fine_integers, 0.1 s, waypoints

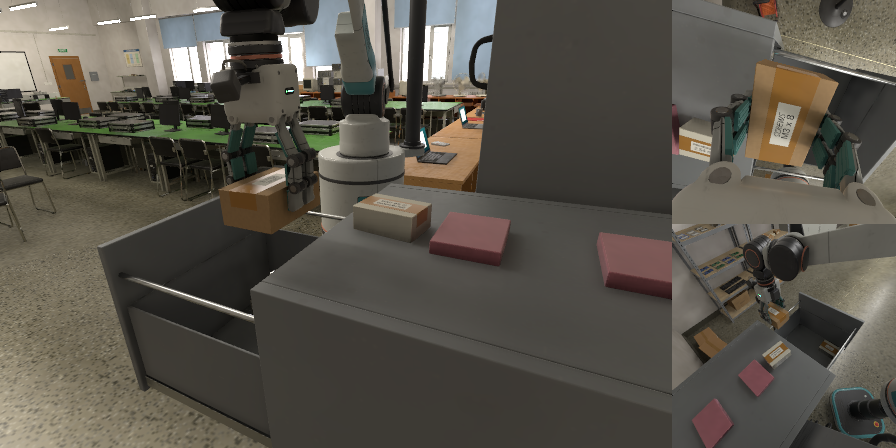R 706 -391 412, -1 2 -100, -70 -71 -1, 79. Camera 1213 -449 569, -89 26 -38, 29 96 -3
70558,-39086,41210,-28917,11907,186,7877

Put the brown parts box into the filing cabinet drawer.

64999,-43637,40210,-28916,12057,214,7685
